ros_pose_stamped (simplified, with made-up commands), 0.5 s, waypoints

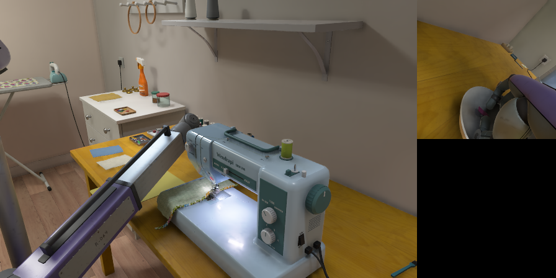R 512 559 5, 15 -9 -98, 82 -55 17, 0, tips 18 33 102, 19 62 103, 7 32 74, -8 29 68, -16 31 59. Camera 467 -530 579, -1 93 -37, 100 0 -2
pose: {position: {x: 0.5121, y: 0.5591, z: 0.0053}, orientation: {x: 0.880, y: 0.467, z: 0.043, w: 0.077}}
gripper: {position: 0.0000}
thumb: {thumb_x: 0.0179, thumb_y: 0.0327, thumb_z: 0.1017}
index: {index_x: 0.0193, index_y: 0.0615, index_z: 0.1031}
middle: {middle_x: 0.0066, middle_y: 0.0322, middle_z: 0.0735}
ring: {ring_x: -0.0076, ring_y: 0.0287, ring_z: 0.0676}
little: {little_x: -0.0165, little_y: 0.0307, little_z: 0.0587}

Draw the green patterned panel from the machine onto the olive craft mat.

pose: {position: {x: 0.4973, y: 0.5542, z: 0.0567}, orientation: {x: 0.880, y: 0.468, z: 0.040, w: 0.077}}
thumb: {thumb_x: 0.0179, thumb_y: 0.0325, thumb_z: 0.1041}
index: {index_x: 0.0189, index_y: 0.0636, index_z: 0.1047}
middle: {middle_x: 0.0067, middle_y: 0.0360, middle_z: 0.0862}
ring: {ring_x: -0.0085, ring_y: 0.0315, ring_z: 0.0781}
little: {little_x: -0.0173, little_y: 0.0320, little_z: 0.0700}
